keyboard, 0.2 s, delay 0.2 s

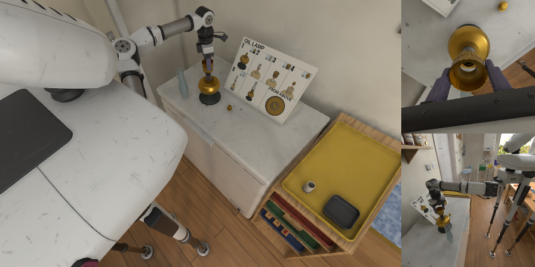R -18 586 839, 0 100 1, 16 1 -99, 59. Base. Camera 818, -8 82 57, 100 9 0

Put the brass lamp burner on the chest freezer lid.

> x12
